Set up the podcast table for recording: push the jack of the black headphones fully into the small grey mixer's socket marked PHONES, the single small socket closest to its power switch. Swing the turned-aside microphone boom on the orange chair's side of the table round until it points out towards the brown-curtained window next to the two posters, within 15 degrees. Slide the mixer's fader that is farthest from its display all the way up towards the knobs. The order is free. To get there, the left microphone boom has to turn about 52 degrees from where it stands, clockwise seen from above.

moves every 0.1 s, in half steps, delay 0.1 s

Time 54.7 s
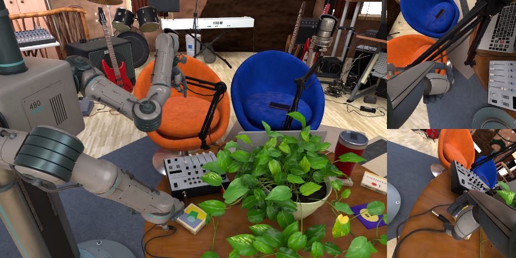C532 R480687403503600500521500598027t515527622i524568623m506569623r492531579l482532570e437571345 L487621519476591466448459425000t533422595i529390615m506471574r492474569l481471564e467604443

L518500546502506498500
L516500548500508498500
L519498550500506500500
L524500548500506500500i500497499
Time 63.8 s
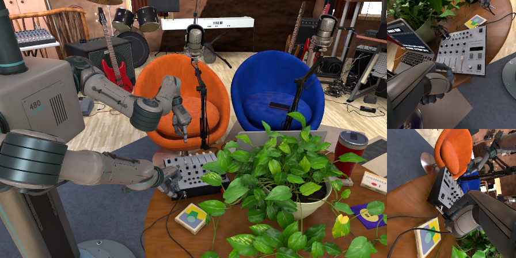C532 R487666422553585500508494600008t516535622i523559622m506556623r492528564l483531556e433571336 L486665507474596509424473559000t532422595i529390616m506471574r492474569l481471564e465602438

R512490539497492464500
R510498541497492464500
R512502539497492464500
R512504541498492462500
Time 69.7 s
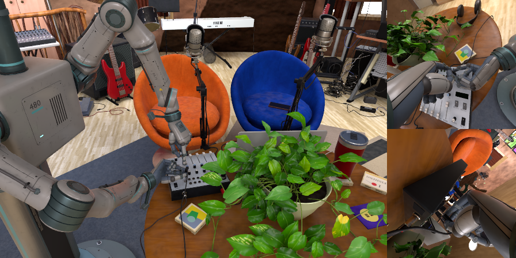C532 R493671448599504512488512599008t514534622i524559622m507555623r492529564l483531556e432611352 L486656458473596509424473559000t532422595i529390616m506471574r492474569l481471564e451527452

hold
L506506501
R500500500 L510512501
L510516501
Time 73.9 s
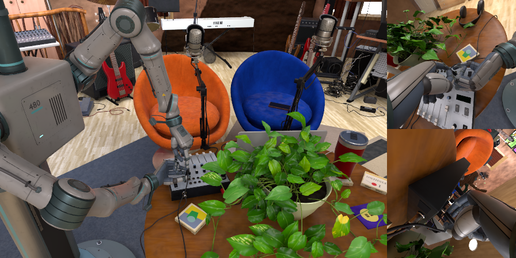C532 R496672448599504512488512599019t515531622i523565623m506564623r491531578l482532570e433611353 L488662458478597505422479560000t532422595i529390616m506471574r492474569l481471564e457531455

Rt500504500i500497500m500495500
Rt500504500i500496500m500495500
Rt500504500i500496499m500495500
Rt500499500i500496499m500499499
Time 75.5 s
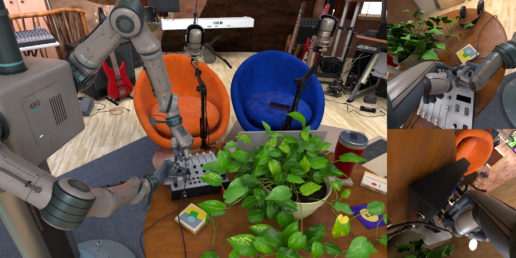C532 R496672448599504512488512599008t515535622i524560622m506557623r492528569l484530559e433611353 L488661458478597505422479560000t532422595i529390616m506471574r492474569l481471564e456531454

Rr500500496l500501498 L498490502
R500500498498500500500 L496492502504500504500
R496500500496500500500 L496496500505502507500i500498499
R494500501496500500500t501513495i499494498r500500497 L496498500505502507500i501497499
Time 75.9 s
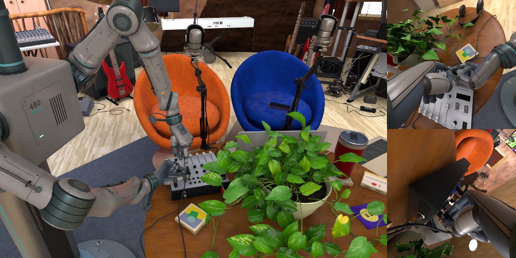C532 R495672448599504511488513598008t515535622i523560622m506557623r492528566l483531557e433610353 L487660458475596508423475559000t532422595i528393617m506471574r492474569l481471564e455530453

R494500501496500500500 L494500501505502507500i501497499
R494502499496500500500 L494500501505502507500
R494502499 L496500500
R496502500498500500500 L496500500
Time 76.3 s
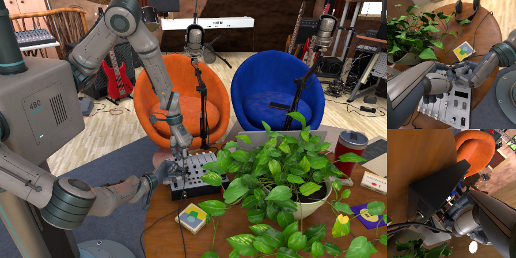C532 R494672448599504511488515598008t515535622i523560622m506556623r492528565l483531557e433610353 L486660458471595511425470559000t532422595i529390616m506471574r492474569l481471564e454530451

hold
R498502502
hold
hold
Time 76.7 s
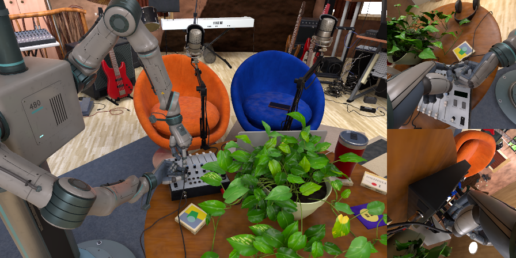C532 R494672448599504511488516598008t515535622i523560622m506556623r492528565l483531556e433610353 L486660459471595511425470559000t532422595i529390616m506471574r492474569l481471564e454530451

L502498498496498498500
R496502502 L502496498494496495500
L502500498
R496502502 L504504498500500498500
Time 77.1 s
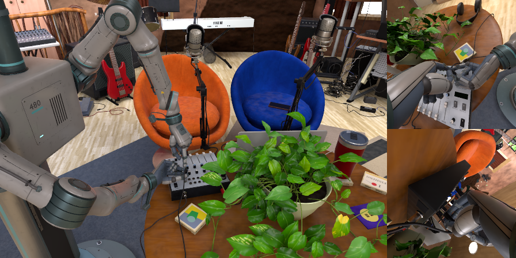C532 R494672448599504511488516598008t515535622i523560622m506556623r492528565l483531556e433610353 L486659458473596508424473559000t532422595i529390616m506471574r492474569l481471564e454529452

R496502502 L502510498
L500514500
R496504502 L498518502i499499499
R498506504 L498520504
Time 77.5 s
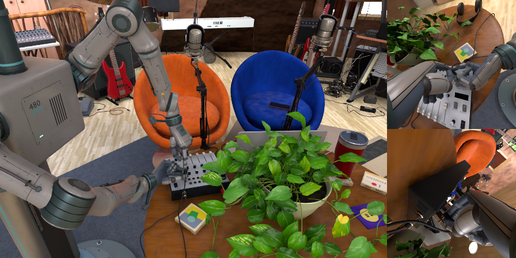C532 R494672448599504511489516598008t516535622i523560622m506556623r492528565l483531556e433610353 L486661458474596508424474559000t532422595i530390616m506471574r492474569l481471564e455531453

R498506504 L498520504
R496504504 L496518502
R496502504 L496514502i497501500
hold
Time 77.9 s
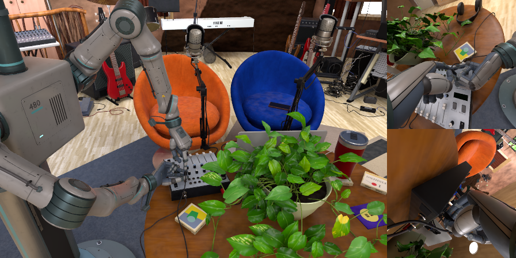C532 R494674448599504511489516598008t516535622i523560622m506556623r492528565l483531556e433611354 L486663458475597507423476559000t532422595i530389615m506471574r492474569l481471564e457532453

hold
R496502504t500507498i500497500m500497499r500500499 L498512502i497501501
Rt501500500i500501500m500499500r500500499 L496512502i497502502
Rt500498500i500502500m500502500r499500500 L496512502
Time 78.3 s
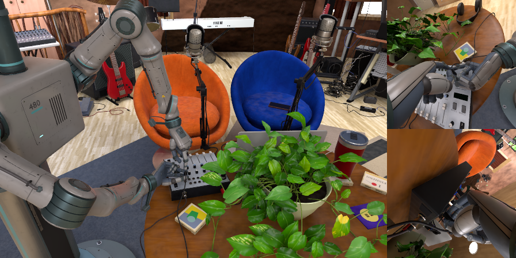C532 R494674448599504511489516598010t516533623i524560622m506556623r492528565l483531557e433611354 L486663458475597507423476560000t532422595i530388615m506471574r492474569l481471564e457532454

R496502502t500496499i500506500m500504499r499500500 L496514502i496503502
R496502502t499491499i500512500m500515499r500500503l500500502 Li497504502
R496502500t499489499m500515500r500500505l500499506 L496514504
R492500499t499492500i500506500r500502508l500500506 L496518504i497505502
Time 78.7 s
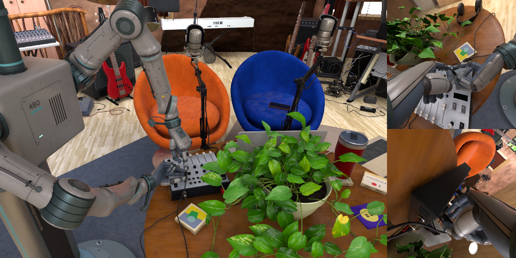C532 R493674448599504511488516598030t516525622i524570623m506568623r492528568l483531559e433611353 L486664458476597507423477560000t532422595i529387615m506471574r492474569l481471564e458532454

R484496498t499497500r500502507l499501510 L496522504i497506502
R474494498500500502500r500501503e494502483 L494524503i497507503
R468490495500500504500t500501500r500501503l500501503 L493526505
R466482497499502512500r500501503l500501502 L493528505i497508504
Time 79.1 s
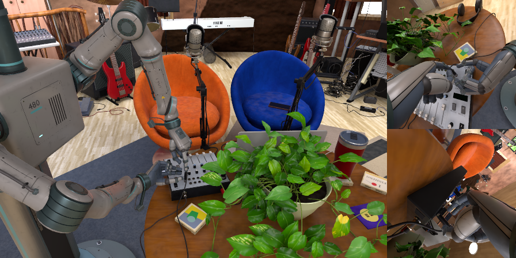C532 R487672448599505511488516598036t515522622i524572623m506573623r492530575l482531567e432611350 L486665458477597506423478560000t532422595i529386614m506471574r492474569l481471564e459534454

R468478497498504520500l500501502e513462485 L493530505i497510504
R474478500498504522500e519454494 L491532505i497511505
R484486500498502518500l500500503e516460500 L491534505i496512505
R494494499499502510500l500500502 L489534505i496513505
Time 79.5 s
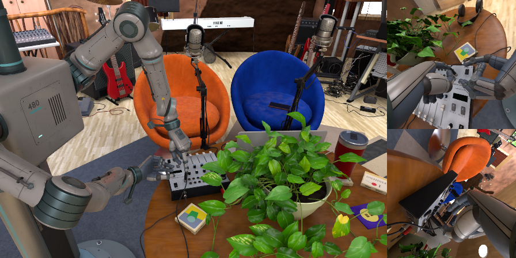C532 R480668447598519509488516598035t515522622i524572623m506573623r492531578l482532569e435603348 L486666458479598504422480560000t532422595i530385613m506471574r492474569l481471564e460535455

Ri500501500 L489536505i496515506
Li495516506
Li495517506
Li495517506
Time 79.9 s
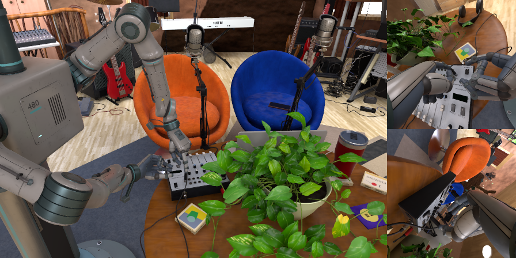C532 R479668447598520508488516598036t515522622i524573623m506573623r492531578l482532570e435602348 L486667458480598503422482560000t532422595i530386614m506471574r492474569l481471564e461536455

Li495517506
hold
hold
R504502502
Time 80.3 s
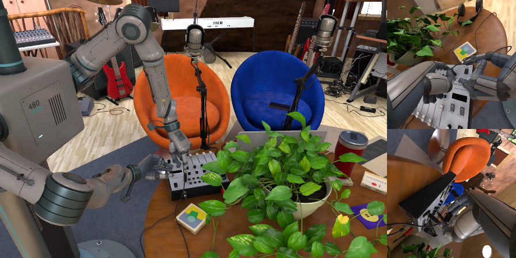C532 R480668447598520508488516598036t515522622i524573623m506573623r492531578l482532570e435602348 L486668458478598504422480560000t532422595i529391616m506471574r492474569l481471564e461536454

R506504503 Li495512505
Li495511505
hold
Li495511504
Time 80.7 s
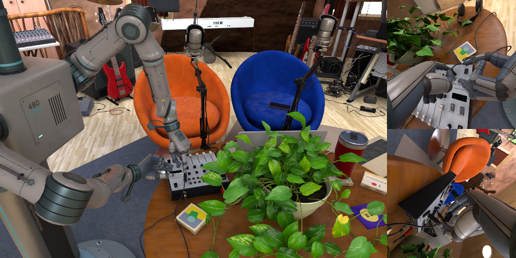C532 R480668447598520508488516598036t515522622i524573623m506573623r492531578l482532570e435602348 L486667458478598504422480560000t532422595i529390616m506471574r492474569l481471564e461536454

Li495509503
R502498498t500488500i500512500m500512500 L493522505
R499492494502500500500t500476500i500523499m500524500e503486494 L496516504
R491482485506500501500t500470500i500527497m500530500e507470493 L498502504i495510503
R482468476510500501500i500520496e509452489 L500484502
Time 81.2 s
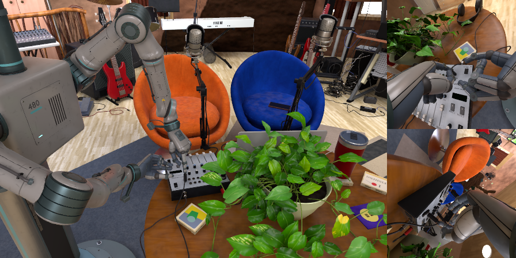C532 R479666446598520509488515598068t515506623i524589623m506589624r492531578l482532570e436599347 L486667458478597505423479560000t532422595i528391617m506471574r492474569l481471564e460535454

R479458470514502499500i500510497e506450482 L502470502509498509500
R475456468514502499500e495466471 L504456504507494507500i497506501
R476464474510502499500e487486465 L507454507504488502500i503494498
R484476480508500499500e490492477 L511464511502480500500i504491497
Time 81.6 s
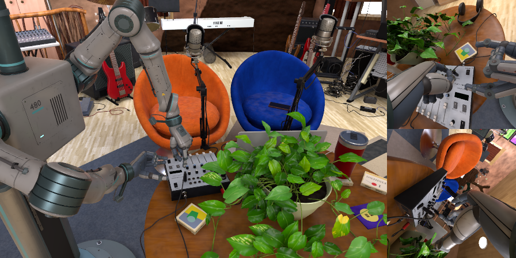C532 R474657439598520510489505599093t515490622i524604619m506605623r492531578l482532570e435591341 L487658459474596507422475557000t532422595i524400619m506471574r492474569l481471564e453528453

R493488489504500498500e495494487 L517480516500474500500
L522492520498468500500i502496498
L522498522498464498500i501498499e503500506
L520500522498464498500e506502505
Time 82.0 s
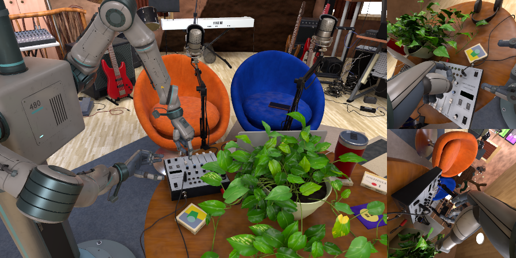C532 R472655437598519510489503599093t515490622i524604619m506605623r492531578l482532570e435590340 L491654462474596501411475539000t532422595i528391616m506471574r492474569l481471564e451526453

R500500500 L520498522498464498500
L522500522498464498500
L524500522498464498500
L522498522498464498500
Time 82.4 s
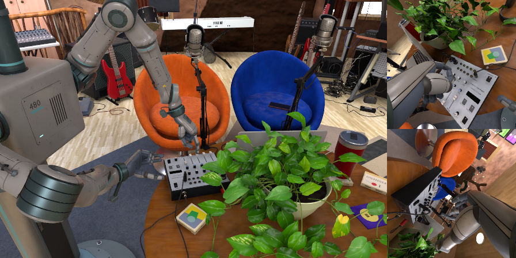C532 R472655437598519510489503599093t515490622i524604619m506605623r492531578l482532570e435590340 L496654467476597492404477513000t532422595i529390615m506471574r492474569l481471564e452527453

L522498524498464496500
L522500524500464496500
L520504524500466498500
L520510524498464498500
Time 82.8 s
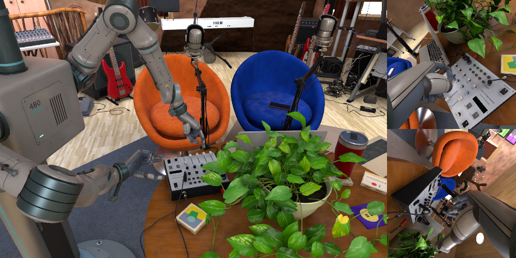C532 R472655437598519510489503599093t515490622i524604619m506605623r492531578l482532570e435590340 L501654472481597485403479487000t532422595i529390615m506471574r492474569l481471564e453529452

L518518526498464498500
L515524530498466498500
L515530532498464498500
L515534532498464496500
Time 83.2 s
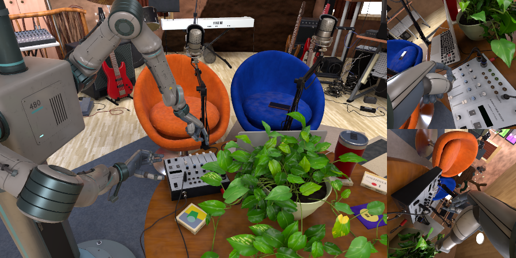C532 R472655437598519510489503599093t515490622i524604619m506605623r492531578l482532570e435590340 L505658478487597478410480462000t532422595i529390615m506471574r492474569l481471564e458534451

L513536531500464496500
L515534532500466498500
L513534531498466498500
L513534531498464498500
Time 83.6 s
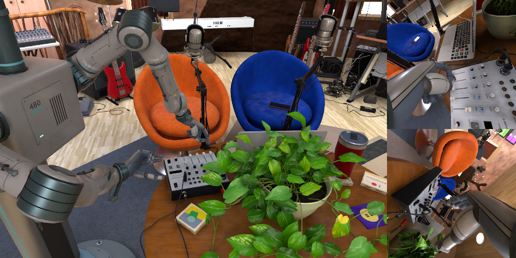C532 R472655437598519510489503599093t515490622i524604619m506605623r492531578l482532570e435590340 L508666484495597475423480439000t532422595i529390615m506471574r492474569l481471564e464542450

L513534529500466498500
L512530525500470498500
L510522521500476498500
L507514515500484498500
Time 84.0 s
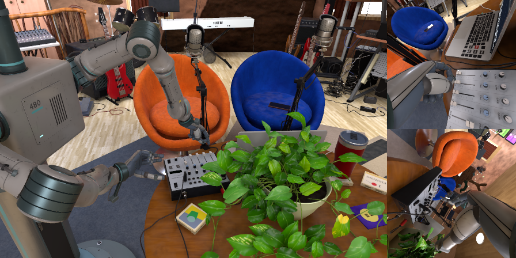C532 R473655437598519510489503599093t515490622i524604619m506605623r492531578l482532570e435590340 L511673491503596473440480422000t532422595i529390615m506471574r492474569l481471564e468549451

L503508508500492498500
hold
L500500500500500500500
hold
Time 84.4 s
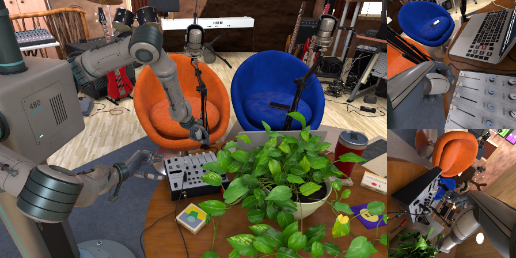C532 R473655437598519510489503599093t515490622i524604619m506605623r492531578l482532570e435590340 L512674492505596474444481419000t532422595i529390615m506471574r492474569l481471564e468550451

hold
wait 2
R498500500
hold
hold
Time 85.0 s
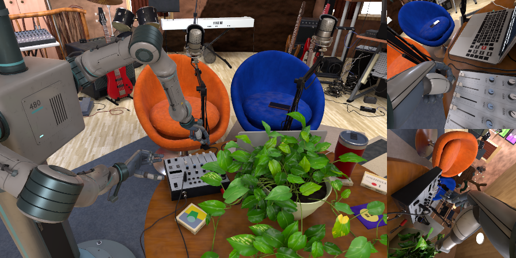C532 R472655437598519510489503599093t515490622i524604619m506605623r492531578l482532570e435590340 L512674492505596474444481419000t532422595i529390615m506471574r492474569l481471564e468550451

R500500498
hold
L500502498
L500510498
L500518496e503522484
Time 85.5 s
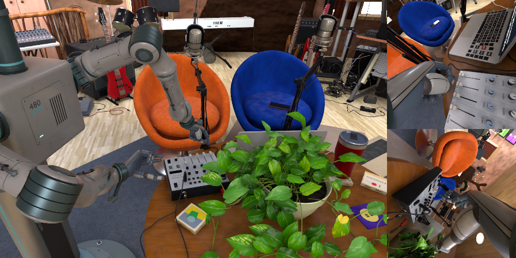C532 R472655437598519510489503599093t515490622i524604619m506605623r492531578l482532570e435590340 L512675492505596474444481419000t532422595i529390615m506471574r492474569l481471564e469551451

L501528492
L501532488
L504526480
L507514472
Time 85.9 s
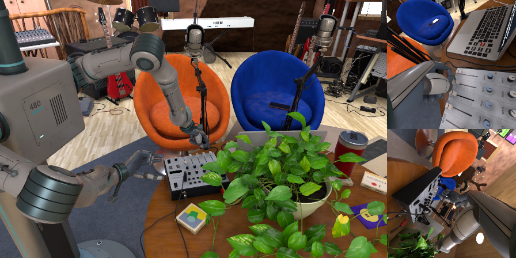C532 R472655437598519510489503599093t515490622i524604619m506605623r492531578l482532570e435590340 L512681490505596473444481419000t532422595i529390615m506471574r492474569l481471564e470557447

L507504469
L507498465
L508496463
L508496463
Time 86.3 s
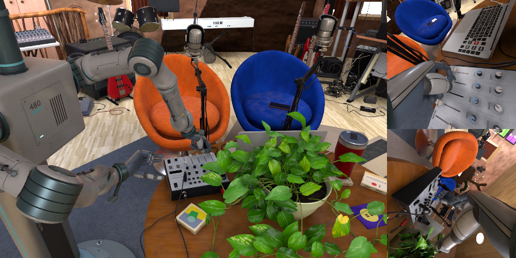C532 R472655437598519510489503599093t515490622i524604619m506605623r492531578l482532570e435590340 L513681482505596473444481419000t532422595i529389615m506471574r492474569l481471564e468557442

L509498467
L507498472
L506498478
L503498486i501501501
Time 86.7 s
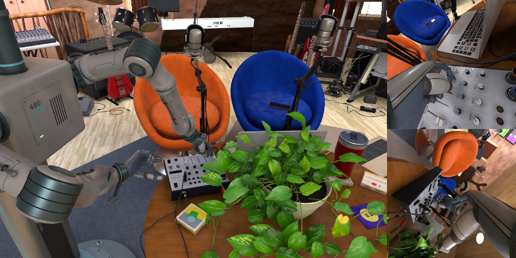C532 R472655437598519510489503599093t515490622i524604619m506605623r492531578l482532570e435590340 L515681476505596473444481419000t532422595i529389615m506471574r492474569l481471564e466557439

hold
hold
R500500500 Li502501501
Li502503501
hold
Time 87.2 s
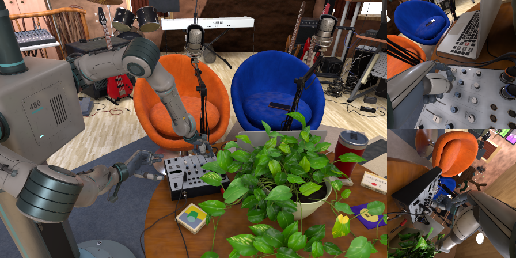C532 R472655437598519510489503599093t515490622i524604619m506605623r492531578l482532570e435590340 L515681475505596473445481419000t532422595i528388615m506471574r492474569l481471564e466556439

L500498502i502505502
L499492506i502503501
L499476510i502501500
L497460512i502502500
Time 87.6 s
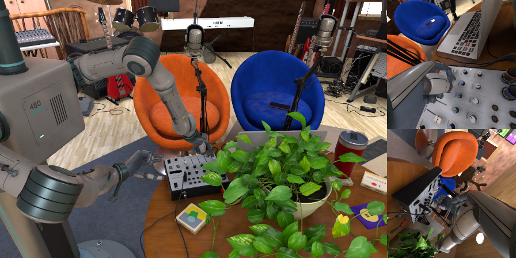C532 R472655437598519510489503599093t515490622i524604619m506605623r492531578l482532570e435590340 L515678476505596473444481419000t532422595i530391616m506471574r492474569l481471564e465554440

L489446507i500500499
L486436499500498502500i499499500
L477434484497496506500
L470436475495494508500i499499500
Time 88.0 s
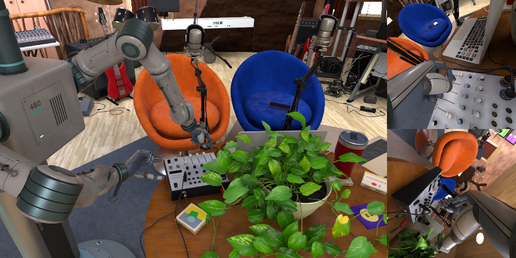C532 R472655437598519510489503599093t515490622i524604619m506605623r492531578l482532570e435590340 L512665475504596473446479418000t532422595i530390616m506471574r492474569l481471564e460540444

L467440471495492508500
L467446471497492508500
L476462478497496506500
L485476485498498504500
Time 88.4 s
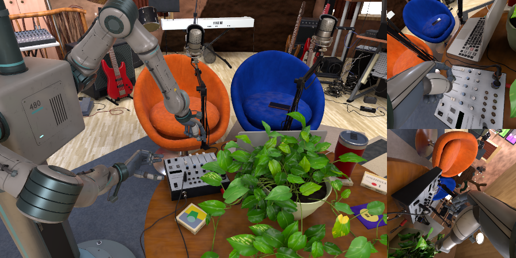C532 R472655437598519510489503599093t515490622i524604619m506605623r492531578l482532570e435590340 L505653469501596471451475416000t532422595i529390616m506471574r492474569l481471564e450528448

L495490493
hold
L500500500
hold
